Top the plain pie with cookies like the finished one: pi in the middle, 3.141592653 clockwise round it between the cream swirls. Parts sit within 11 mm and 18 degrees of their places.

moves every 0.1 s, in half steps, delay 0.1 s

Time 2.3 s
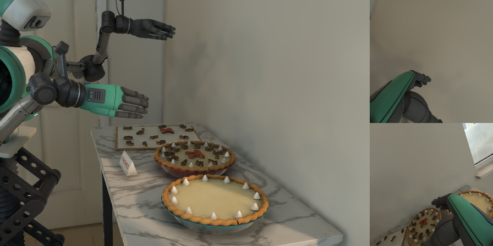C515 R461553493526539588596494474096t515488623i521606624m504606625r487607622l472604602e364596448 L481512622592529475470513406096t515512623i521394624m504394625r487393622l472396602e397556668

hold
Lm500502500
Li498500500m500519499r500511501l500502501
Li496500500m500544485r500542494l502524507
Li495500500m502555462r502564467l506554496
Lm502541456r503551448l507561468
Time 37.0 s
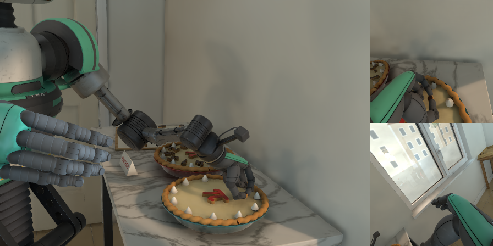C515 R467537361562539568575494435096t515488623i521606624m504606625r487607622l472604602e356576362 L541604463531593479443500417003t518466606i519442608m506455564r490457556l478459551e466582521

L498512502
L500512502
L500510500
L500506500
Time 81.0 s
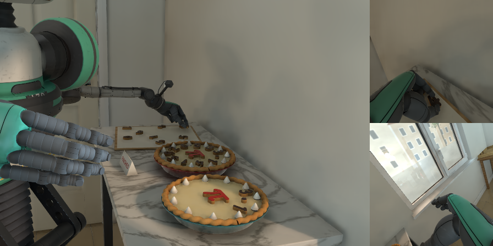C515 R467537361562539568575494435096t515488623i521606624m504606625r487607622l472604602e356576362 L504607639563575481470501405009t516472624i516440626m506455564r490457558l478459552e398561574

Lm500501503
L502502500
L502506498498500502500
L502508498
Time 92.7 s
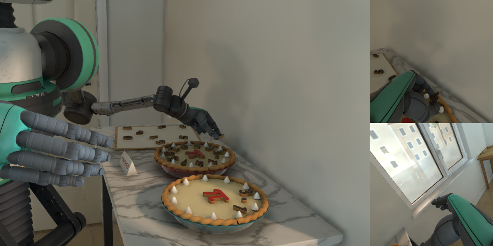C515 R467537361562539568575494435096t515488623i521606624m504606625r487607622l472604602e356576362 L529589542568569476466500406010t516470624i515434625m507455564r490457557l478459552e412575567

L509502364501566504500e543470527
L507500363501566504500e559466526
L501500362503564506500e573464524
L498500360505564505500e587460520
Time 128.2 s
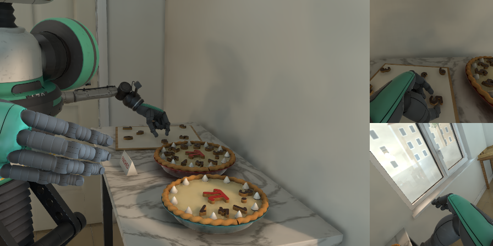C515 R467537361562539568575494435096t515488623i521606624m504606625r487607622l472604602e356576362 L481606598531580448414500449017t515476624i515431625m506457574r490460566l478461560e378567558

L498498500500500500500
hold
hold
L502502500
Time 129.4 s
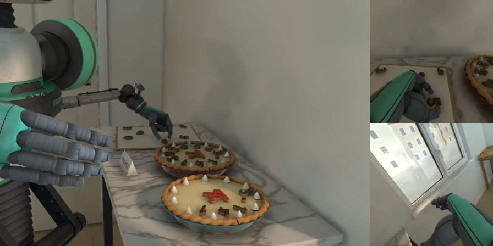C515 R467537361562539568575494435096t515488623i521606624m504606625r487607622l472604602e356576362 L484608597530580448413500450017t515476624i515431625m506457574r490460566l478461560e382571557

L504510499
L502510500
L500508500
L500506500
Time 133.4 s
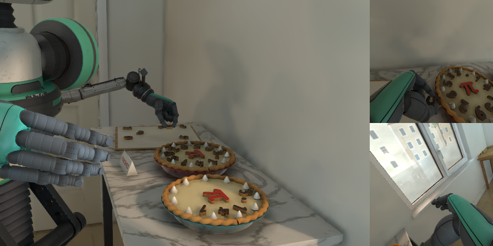C515 R467537361562539568575494434096t515488623i521606624m504606625r487607622l472604602e356576362 L490590575522573436405500468007t515469624i515439625m507456568r490459561l479460555e383570559

L553498373489534498500t501492498i501508497r500499498
L551500372489534498500m500499498r500499498l500499498
L545502371492534499500i501508498m500499498r500499498
L539502370494534499500
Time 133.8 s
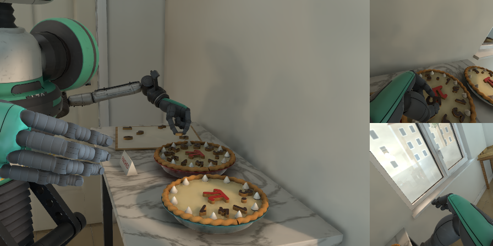C515 R467537361562539568575494434096t515488623i521606624m504606625r487607622l472604602e356576362 L500589549507568427400500491006t515469624i516440625m507456566r490458558l478459553e391572563

L534502368496532499500
L528502365498532498500
L519502363502534500500e571496522
L511500362504534499500e577490523
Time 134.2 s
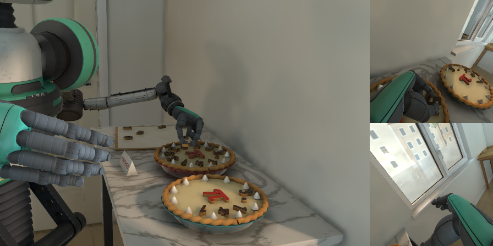C515 R467537361562539568575494434096t515488623i521606624m504606625r487607622l472604602e356576362 L506590522489565425401500514007t515469624i516440626m507455564r490457557l478459552e404574567

L507500363506532497500
L500500360507532495500
L496500359509532494500
L494502359511532494500
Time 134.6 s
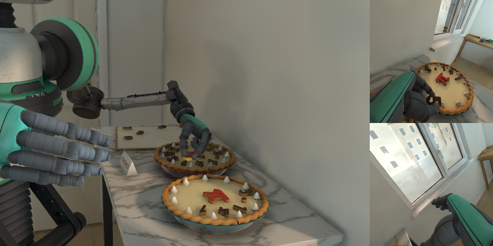C515 R467537361562539568575494434096t515488623i521606624m504606625r487607622l472604602e356576362 L506590495473568432407500537007t515469624i516440626m507455564r490457557l478459552e420572570

L496508361511532492500
L498520368513532492500
L500530380512528490500
L503534410510520490500
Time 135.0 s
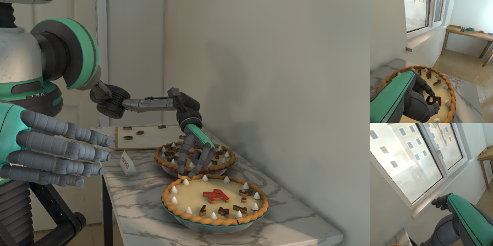C515 R467537361562539568575494434096t515488623i521606624m504606625r487607622l472604602e356576362 L504592468462575446418499557007t515469624i516440626m507455564r490457557l478459552e443571566

L504534442507512491500
L504522473
L500510490502502498500
Lt501494499i501505499
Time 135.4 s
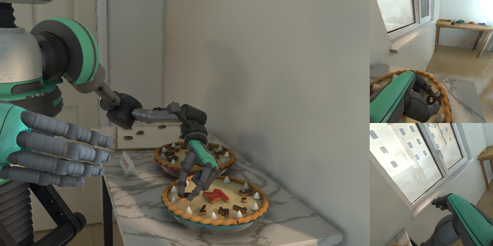C515 R467537361562539568575494434096t515488623i521606624m504606625r487607622l472604602e356576362 L505599455460580455425500566007t515469624i516440626m507455564r490457557l478459552e451576557

Lt501495499i501504499m500501502r500501501l501501501
Lr500501502l501501502
L502500502t501496499m500501503
L505502503498498500500r500501502
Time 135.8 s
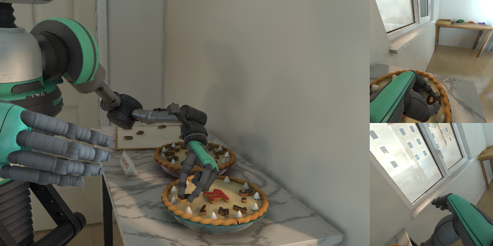C515 R467537361562539568575494434096t515488623i521606624m504606625r487607622l472604602e356576362 L505599455460580455425500566006t516469624i516439626m507456566r490458558l479459553e451576556

L507504505498496500500
L505508505
L503508504
L502508502
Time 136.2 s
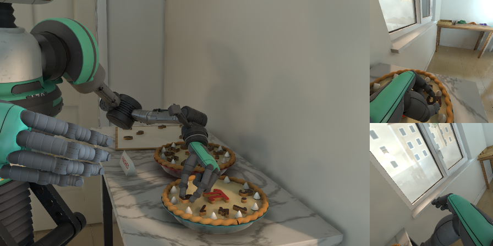C515 R467537361562539568575494435096t515488623i521606624m504606625r487607622l472604602e356576362 L506600456461580454424500565006t516469624i516439626m507456567r490459560l479460554e451576556

L500508500
L500510498
L500510500
L500506500
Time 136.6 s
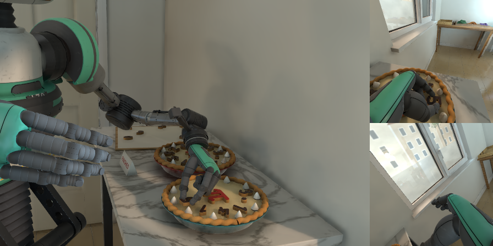C515 R467537361562539568575494435096t515488623i521606624m504606625r487607622l472604602e356576362 L506602456461580454424500565006t516469624i516439626m507456567r490459560l479460554e450577556

L500504500
L500504500
L500504500
L498504500
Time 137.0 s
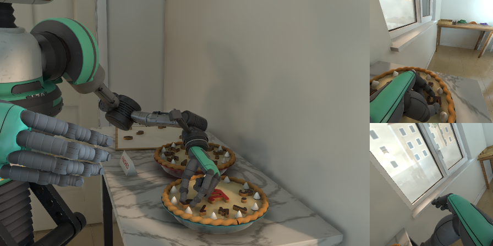C515 R467537361562539568575494435096t515488623i521606624m504606625r487607622l472604602e356576362 L506603456461580454424500565006t516469624i516439626m507456567r490459560l479460554e450577556

L498504500
L500504500
L500500500
hold
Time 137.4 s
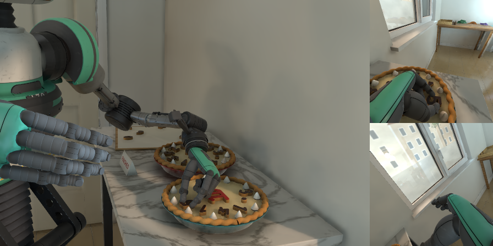C515 R467537361562539568575494435096t515488623i521606624m504606625r487607622l472604602e356576362 L506604456461580453424501565006t516469624i516439626m507456567r490459560l479460554e450577556

hold
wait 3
L500498500t500497499i500503499
Lt500499500i500501500
Lt500501500i500499500
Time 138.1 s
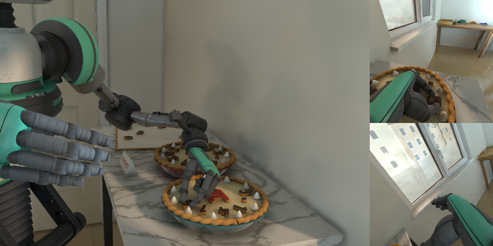C515 R467537361562539568575494435096t515488623i521606624m504606625r487607622l472604602e356576362 L506604456461580454424500565007t516469624i516439626m507456567r490459560l479460554e450577556

L500496500t500502500i500498500
L500490500t500502500i500498500
L500484502t500503500i500497500
L502476510t500503500i500495500m500500502r500500502l500500501
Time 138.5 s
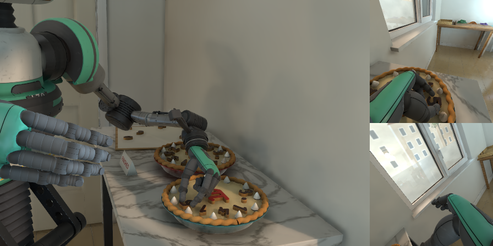C515 R467537361562539568575494435096t515488623i521606624m504606625r487607622l472604602e356576362 L506602456461580454424500565010t516472624i516437626m507456567r490459560l479460554e450577556

L501470518t499501500i499496500m500501503r500501503
L502472524m500501504l500501502
L502480524r500501503
L502490514m499500502l500500502
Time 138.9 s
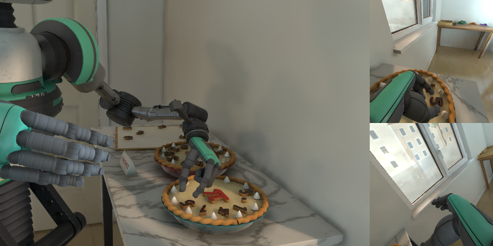C515 R467537361562539568575494435096t515488623i521606624m504606625r487607622l472604602e356576362 L507597460461580454424500564013t515473624i515433626m507457571r491460563l479460556e450574559

L501494504m499500502r500500502l500500502
L500498500
Lm500499502r499500501l500500502
hold
Ll500500501e505490507
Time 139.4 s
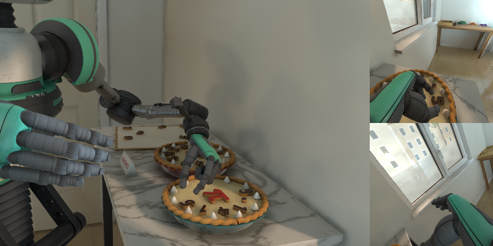C515 R467537361562539568575494435096t515488623i521606624m504606625r487607622l472604602e356576362 L507596461461580454424500565013t515473624i515432626m506457573r490460565l478460558e450573560

Le515470518
Le522456525
Ll501501501e523450527
L500496500t500503500i500498499e522454523
